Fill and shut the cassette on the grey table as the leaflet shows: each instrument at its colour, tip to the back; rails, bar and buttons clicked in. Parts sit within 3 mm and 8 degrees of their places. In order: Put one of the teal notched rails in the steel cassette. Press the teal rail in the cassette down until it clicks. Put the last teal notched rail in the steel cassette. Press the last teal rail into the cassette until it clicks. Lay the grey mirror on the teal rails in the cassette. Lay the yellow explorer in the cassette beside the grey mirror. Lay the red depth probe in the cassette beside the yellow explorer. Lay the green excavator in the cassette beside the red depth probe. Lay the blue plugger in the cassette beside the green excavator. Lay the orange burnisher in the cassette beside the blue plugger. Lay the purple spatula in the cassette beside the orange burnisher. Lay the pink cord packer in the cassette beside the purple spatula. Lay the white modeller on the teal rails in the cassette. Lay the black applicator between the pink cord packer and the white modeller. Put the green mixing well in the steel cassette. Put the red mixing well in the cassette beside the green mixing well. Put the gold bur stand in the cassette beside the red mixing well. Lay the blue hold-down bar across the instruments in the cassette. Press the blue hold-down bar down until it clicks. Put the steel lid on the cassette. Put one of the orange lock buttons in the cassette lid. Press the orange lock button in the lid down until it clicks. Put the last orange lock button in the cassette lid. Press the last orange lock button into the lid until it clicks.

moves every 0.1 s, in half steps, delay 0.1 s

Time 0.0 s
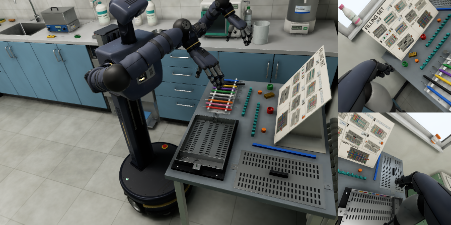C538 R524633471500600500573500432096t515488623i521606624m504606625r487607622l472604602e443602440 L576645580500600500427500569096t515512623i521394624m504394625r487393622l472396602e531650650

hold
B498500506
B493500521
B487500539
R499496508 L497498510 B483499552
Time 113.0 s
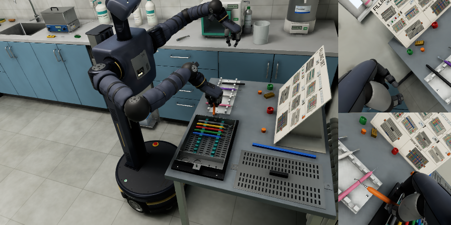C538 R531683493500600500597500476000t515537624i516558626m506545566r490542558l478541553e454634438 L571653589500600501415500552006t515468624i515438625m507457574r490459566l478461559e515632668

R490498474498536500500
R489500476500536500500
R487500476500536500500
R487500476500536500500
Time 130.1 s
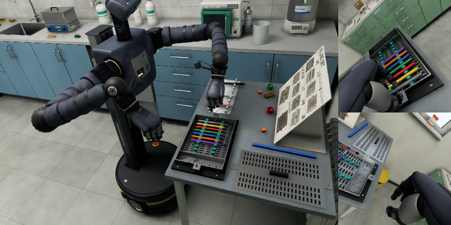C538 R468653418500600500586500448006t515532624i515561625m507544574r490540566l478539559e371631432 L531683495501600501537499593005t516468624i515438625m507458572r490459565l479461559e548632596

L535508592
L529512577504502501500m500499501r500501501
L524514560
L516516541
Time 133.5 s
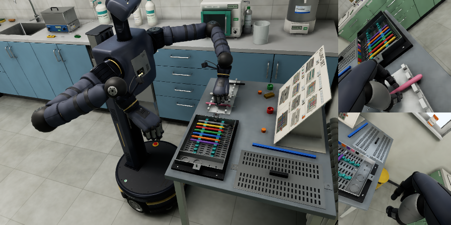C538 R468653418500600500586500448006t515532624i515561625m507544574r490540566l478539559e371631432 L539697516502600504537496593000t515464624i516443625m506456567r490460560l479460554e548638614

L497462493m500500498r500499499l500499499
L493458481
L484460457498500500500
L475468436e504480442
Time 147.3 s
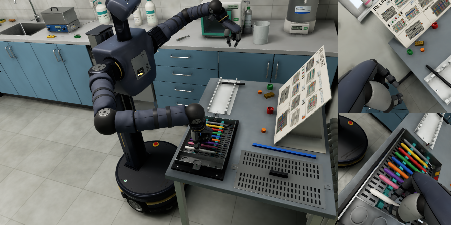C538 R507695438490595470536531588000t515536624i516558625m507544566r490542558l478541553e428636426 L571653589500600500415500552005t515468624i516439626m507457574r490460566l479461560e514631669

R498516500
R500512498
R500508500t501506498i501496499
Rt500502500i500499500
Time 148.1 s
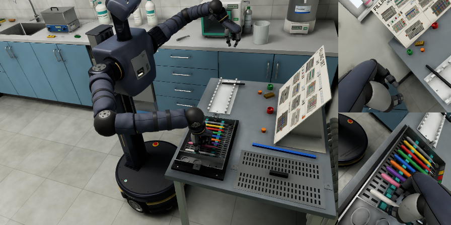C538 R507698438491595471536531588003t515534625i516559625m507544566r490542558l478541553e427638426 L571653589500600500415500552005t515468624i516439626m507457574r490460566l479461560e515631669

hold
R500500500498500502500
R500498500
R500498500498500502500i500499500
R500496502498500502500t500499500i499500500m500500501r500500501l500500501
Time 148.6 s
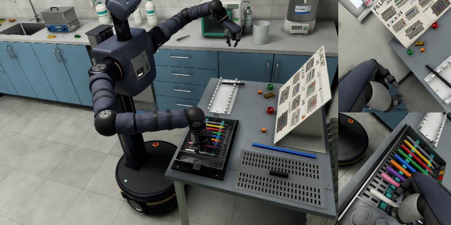C538 R507698438490595470536532588004t515533624i516560625m507544566r490542558l478541553e428638426 L571653589500600500415500552005t515468624i516439626m507457574r490460566l479461560e514631669

R500494502m500501503r500500503l500499503
R500494500498500500500i500501500m499501504r500500504
Ri500501500m499501504r500500504l500500503
Rl501498503
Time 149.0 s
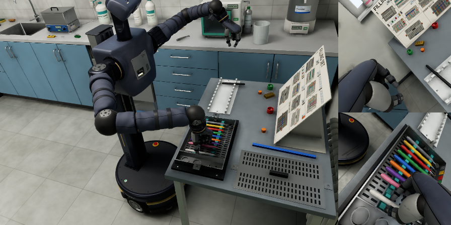C538 R507697438490594468536533587005t515532625i516561625m506545569r490542561l478540555e428637426 L571653589500600500415500552005t515468624i516439626m507457574r490460566l479461560e515631669

Rm500500502r500500502l501499503
Rm500500502r500500502l501499503
R500496500
R500484500m500500502r500499501 L499506492500496500500
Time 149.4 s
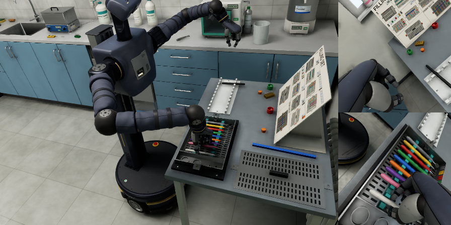C538 R507697438490594468536533587006t515533624i516561625m506545571r490542564l479539559e428637426 L571653589500600500415500552005t515468624i516439626m507457574r490460566l479461560e515631669

R500470500500502500500r500499501 L496512483500490500500
R496454497502508500500m500499501 L497516481500482500500
R493442495504516499500m500499501r500499501e486474496 L497516481502476500500
R489446492505526497500e477476495 L495516479502470500500
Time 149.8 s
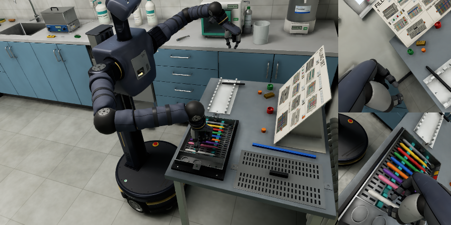C538 R506691438489594469538533586006t515533624i516561625m506545573r490541565l479539559e428635426 L571655586500600500411500545005t515468624i516439626m507457574r490460566l479461560e516630667

R485458492507534497500m500499501e471484494 L495516477500466500500
R481466489507536497500e460486494 L495518477500464500500
R480466485507536497500e460488494 L496518475500464500500
R476470484507536497500 L497518477500464500500
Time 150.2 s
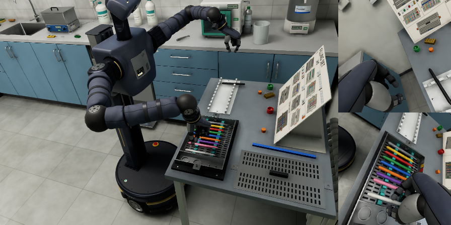C538 R503680436484596477561528575005t515533624i516561625m506544574r490540566l479539559e418630424 L570660581499600500402499518005t515468624i516439626m507457574r490460566l479461560e523626661

R476470486505538495500 L497518477500466500500
R474472486505538495500 L495520479500466500500
R474472484505536495500 L495518479500464500500
R474474484505536495500 L497520479500464502500e529474452
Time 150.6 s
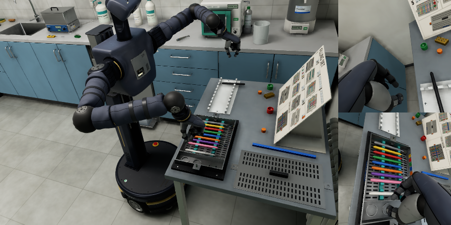C538 R497673433483597486580522555005t515533624i516561625m506544574r490540566l479539559e408629423 L569664576499600500400499491005t515468624i516439626m507457574r490460566l479461560e530621652

R472476484505536495500 L497522479500464502500e527474451
R470476484503536494500 L497520479500464500500e530486448
R470476484503538492500 L497520479502464500500e530490450
R470478484503538492500 L497522481500464502500e526490449
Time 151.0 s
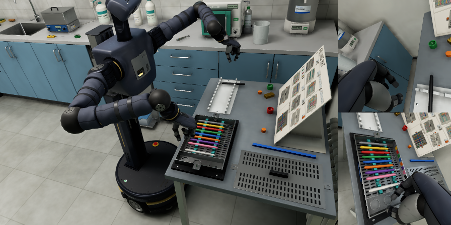C538 R492668430484598493592518534005t515533624i516561625m506544574r490540566l479539559e400629424 L569668572499600499405498467005t515468624i516439626m507457574r490460566l479461560e535618644

R468478483501536494500 L497522481500464502500
R468478483501536494500 L497522481500464500500
R468478483501536492500 L496524483500466500500
R468478483501536492500 L496524483500466500500e515490454
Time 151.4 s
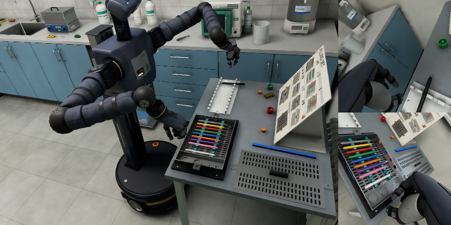C538 R484663426489599499599511503005t515533624i516561625m506544574r490540566l479539559e387630426 L568674567498600499420498440005t515468624i516439626m507457574r490460566l479461560e541617631

R468480483499536494500 L498524486500464500500e513486453
R468480483499538494500 L498524486500464500500e512492457
R468480483499538494500 L498526488500466502500e510494461
R470482486499534494500 L497526490500466502500e506488460
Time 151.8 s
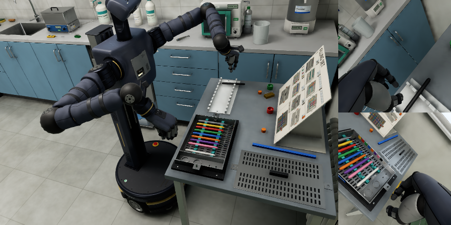C538 R478659423494600501597506478005t515533624i516561625m506544574r490540566l479539559e380630428 L567678564499600498437498423005t515468624i516439626m507457574r490460566l479461560e543615623

R472482486499532494500 L499524492498468500500e505494464
R472484486499528496500 L499522494498474500500e505504477
R475486488498522498500 L499520496500480500500e507512483
R479488491498514498500 L500520498500486500500
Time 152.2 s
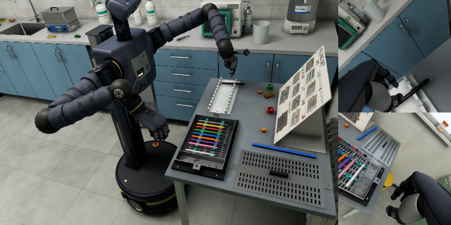C538 R472655420499600501589501455005t515533624i516561625m506544574r490540566l479539559e374632430 L567684562498600497457497410005t515468624i516439626m507457574r490460566l479461560e544614616

R481490491498508498500 L500518500500492500500
R489494494 L500512500
R496496499
hold
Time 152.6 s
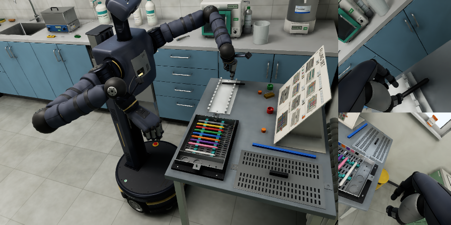C538 R468653418501600500585499448005t515533624i516561625m506544574r490540566l479539559e371633432 L567688562499600497463497407005t515468624i516439626m507457574r490460566l479461560e545616614

hold
L500518500498498500500
L498536498
L500538498
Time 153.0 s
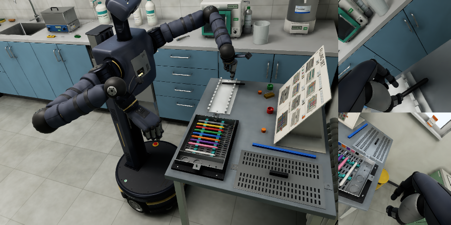C538 R468653418501600500586499448005t515533624i516561625m506544574r490540566l479539559e371632432 L567691562499600496464496407005t515468624i516439626m507457574r490460566l479461560e546619614

L500530498
L500524500
L500518500
hold
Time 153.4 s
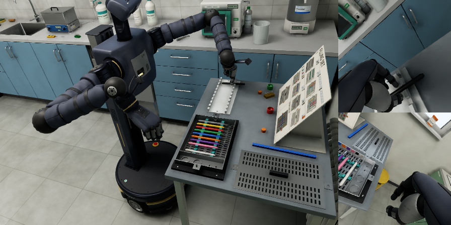C538 R468653418500600500586499448005t515533624i516561625m506544574r490540566l479539559e371632432 L567697561499600496464496407005t515468624i516439626m507457574r490460566l479461560e547621613

L500502502
Lt500496500i500504500
Lt500495500i500505500
R500500500 Li500506500
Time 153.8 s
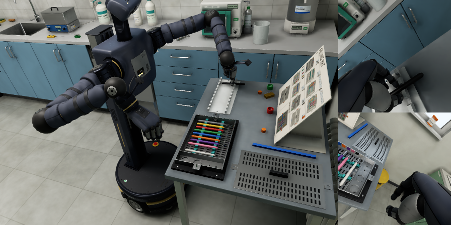C538 R468653418500600500586499448005t515533624i516561625m506544574r490540566l479539559e371632432 L567698561499600496464496407005t515467624i516439626m507457574r490460566l479461560e547621613

Lt499495500
Lt500497499i501505498l500500499
Lt500494498i501507497m500500497r500500497l500500497
Ll501500497
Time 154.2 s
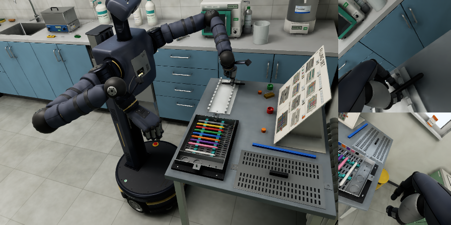C538 R468653418500600500586499448005t515533624i516561625m506544574r490540566l479539559e371632432 L567697561499600496464496407000t515464625i516442626m507457574r490460566l479461560e547621613

Lt501492498i502509498m500500497
Lm500500497r500500497l501499498
Li501509498m500500497l500500498
hold
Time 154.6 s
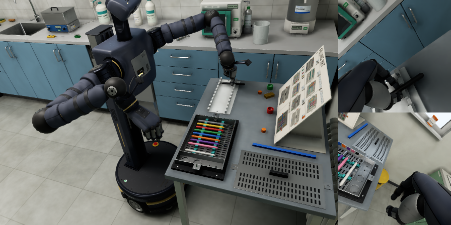C538 R468653418500600500586499448005t515533624i516561625m506544574r490540566l479539559e371632432 L567698561499600496464496407000t515464625i517443626m507456570r490460562l479460556e547621613

L500498500m500500497r500499497l500500498
L500486500
L498472498
L494462489500502500500m500499498r499499499l500499499e497478493
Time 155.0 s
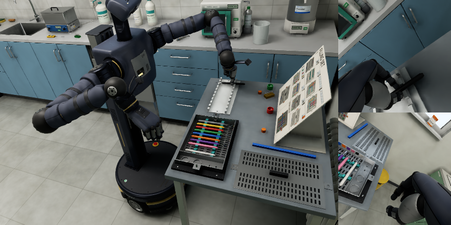C538 R468653418500600500586500448005t515533624i516561625m506544574r490540566l479539559e371632432 L567695561499600496464496407000t515464625i516443626m507456567r490459559l479460554e546620613

L489460478500506500500e496474483
L483468461502516500500
L477478448502528500500
L476484446500534500500
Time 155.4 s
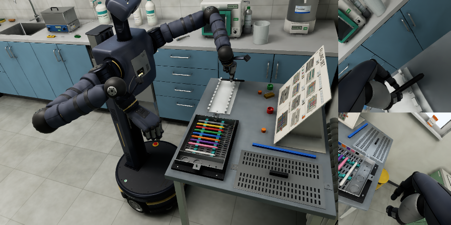C538 R468653418500600500586499448005t515533624i516561625m506544574r490540566l479539559e371633432 L564688555499600497456497410000t515464625i516443626m507455565r490458558l478459553e546616608

L477488450500536500500
L478492454500538500500
L478494456500538500500
L480494455500538500500e496486473
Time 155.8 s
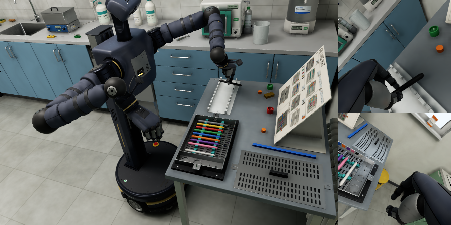C538 R468653418500600500586499448005t515533624i516561625m506544574r490540566l479539559e371633432 L559686544498600498432497426000t515464625i516444626m507455565r490458558l478459553e546614602

L481494453500538500500
L478494454500536500500
L478494454500536500500
L478496454500538500500
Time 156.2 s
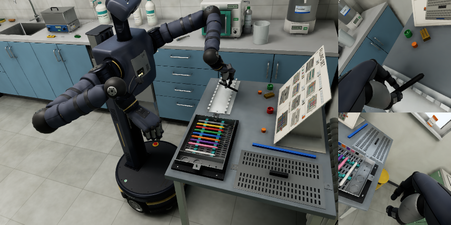C538 R468653418500600500586499448005t515533624i516561625m506544574r490540566l479539559e371632432 L555684535498600499416498445000t515464625i516444626m507455565r490458558l478459553e545612597

L478498454500538500500
L478498454500538500500
L478496454500538498500e495490479
L478496454500536498500e495490479
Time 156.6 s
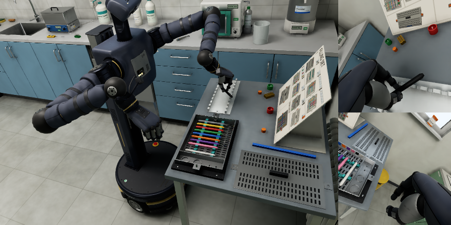C538 R468653418500600500586499448005t515533624i516561625m506544574r490540566l479539559e371632432 L549684524498600501403498476000t515464625i516444626m507455565r490458558l478459553e544611591

L478496454500536500500e496496483
L480498455498538500500e496498485
L480498455498538500500
L478498456500538500500
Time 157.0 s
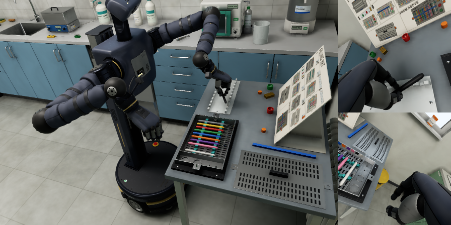C538 R468653418500600500586500448005t515533624i516561625m506544574r490540566l479539559e371633432 L545683513499600501400499504000t515464625i516444626m507455565r490458558l478459553e543610587

L478498454500538500500
L478500454498536500500
L478500454498536500500
L478498454500538498500e496498483
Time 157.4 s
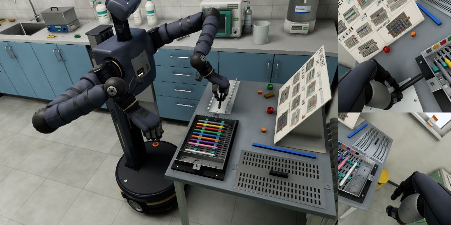C538 R468653418501600500586499448005t515533624i516561625m506544574r490540566l479539559e371633432 L540683504499600502404499529000t515464625i516444626m507455565r490458558l478459553e543611584

L478498454500538498500e496498483
L478500454498536500500e498504486
L480500455498536500500e498508486
L480500457498538500500e498510486
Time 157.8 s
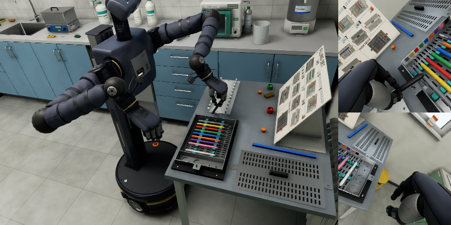C538 R468653418500600500586499448005t515533624i516561625m506544574r490540566l479539559e371632432 L536683494501600502416500555000t515464625i516444626m507455565r490458558l478459553e542611580

L478500456498538500500e498508486
L478500454500538500500
L478500454500538500500
L478502454498536500500
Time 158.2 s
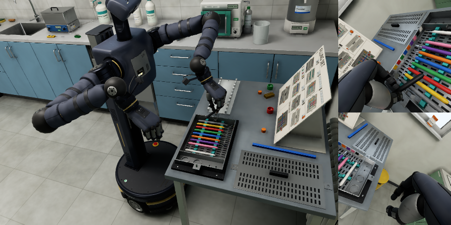C538 R468653418501600500586499448005t515533624i516561625m506544574r490540566l479539559e371632432 L531683484502600501436500577000t515464625i516444626m507455565r490458558l478459553e541613576

L478502454498536500500
L480502457498538500500
L480502457498538500500e493512477
L478502454498538500500e490510472
